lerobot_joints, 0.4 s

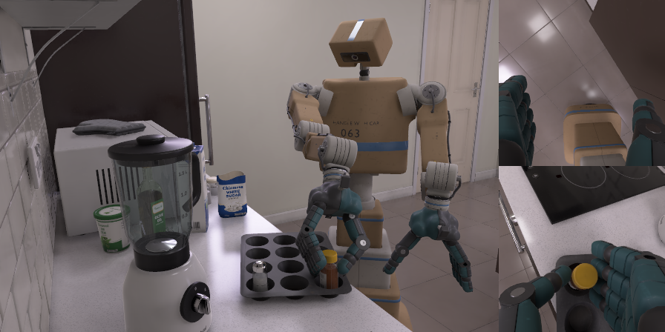R joints 75 4 31 -2 -61 99, 882 -106 983, 66 -5 -75, 11 -98 16, 28, tips 0 -29 178, 43 25 184, 14 25 184, -14 25 184, -43 25 184. L joints 39 3 82 10 -109 104, 609 149 828, 12 -9 -99, 1 -100 9, 156, tips 0 97 180, 43 -93 183, 14 -93 183, -14 -93 183, -43 -93 183. Torso joints 490. Camera 1676 -94 1409, -94 -21 -26, -21 98 -4
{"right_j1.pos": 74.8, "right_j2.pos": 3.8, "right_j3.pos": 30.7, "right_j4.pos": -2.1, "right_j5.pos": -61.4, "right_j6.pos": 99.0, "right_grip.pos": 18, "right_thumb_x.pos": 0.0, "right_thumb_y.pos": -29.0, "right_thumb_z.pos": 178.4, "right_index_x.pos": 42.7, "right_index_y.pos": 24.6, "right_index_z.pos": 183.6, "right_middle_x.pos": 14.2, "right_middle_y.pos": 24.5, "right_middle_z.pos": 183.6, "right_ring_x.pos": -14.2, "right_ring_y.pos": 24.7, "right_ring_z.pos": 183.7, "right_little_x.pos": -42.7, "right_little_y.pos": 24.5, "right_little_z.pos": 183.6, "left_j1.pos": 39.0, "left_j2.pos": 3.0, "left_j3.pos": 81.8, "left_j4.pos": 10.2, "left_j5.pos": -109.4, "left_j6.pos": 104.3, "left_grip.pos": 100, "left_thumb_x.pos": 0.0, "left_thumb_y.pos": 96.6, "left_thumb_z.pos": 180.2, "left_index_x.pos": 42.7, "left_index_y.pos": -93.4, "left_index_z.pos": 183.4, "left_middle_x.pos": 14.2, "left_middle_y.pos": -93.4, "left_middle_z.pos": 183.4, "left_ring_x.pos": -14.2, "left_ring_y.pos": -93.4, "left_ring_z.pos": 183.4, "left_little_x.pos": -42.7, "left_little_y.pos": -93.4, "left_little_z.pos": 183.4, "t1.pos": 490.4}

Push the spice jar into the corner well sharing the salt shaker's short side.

{"right_j1.pos": 73.3, "right_j2.pos": 3.4, "right_j3.pos": 29.3, "right_j4.pos": -2.3, "right_j5.pos": -60.1, "right_j6.pos": 99.1, "right_grip.pos": 8, "right_thumb_x.pos": 0.0, "right_thumb_y.pos": -6.4, "right_thumb_z.pos": 170.7, "right_index_x.pos": 42.7, "right_index_y.pos": 13.1, "right_index_z.pos": 180.3, "right_middle_x.pos": 14.2, "right_middle_y.pos": 13.1, "right_middle_z.pos": 180.3, "right_ring_x.pos": -14.2, "right_ring_y.pos": 13.6, "right_ring_z.pos": 179.6, "right_little_x.pos": -42.7, "right_little_y.pos": 13.1, "right_little_z.pos": 180.3, "left_j1.pos": 39.3, "left_j2.pos": 3.1, "left_j3.pos": 81.5, "left_j4.pos": 10.2, "left_j5.pos": -109.3, "left_j6.pos": 104.3, "left_grip.pos": 100, "left_thumb_x.pos": 0.0, "left_thumb_y.pos": 96.6, "left_thumb_z.pos": 180.2, "left_index_x.pos": 42.7, "left_index_y.pos": -93.4, "left_index_z.pos": 183.4, "left_middle_x.pos": 14.2, "left_middle_y.pos": -93.4, "left_middle_z.pos": 183.4, "left_ring_x.pos": -14.2, "left_ring_y.pos": -93.4, "left_ring_z.pos": 183.4, "left_little_x.pos": -42.7, "left_little_y.pos": -93.4, "left_little_z.pos": 183.4, "t1.pos": 489.6}
